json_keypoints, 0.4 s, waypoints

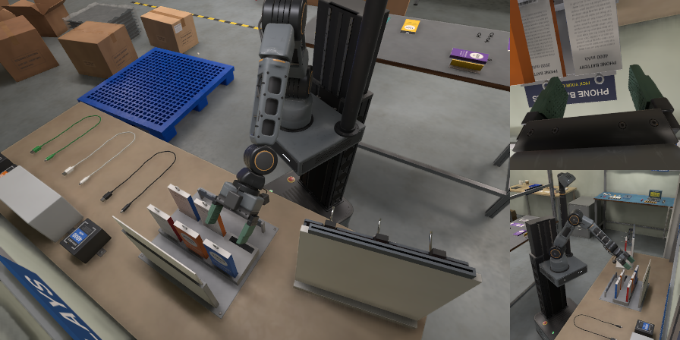R 518 334 180, 75 31 -58, -39 92 -2, 86. Base. Camera 596 670 786, -29 -57 -77, -84 53 -7
{"arm": {"points": [427.7, 297.1, 249.8, 539.0, 285.5, 181.2, 497.2, 383.4, 179.5]}, "base": [0.0, 0.0, 0.000]}

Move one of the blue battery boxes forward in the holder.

{"arm": {"points": [469.7, 311.1, 226.9, 581.2, 306.8, 157.7, 534.1, 402.3, 157.9]}}
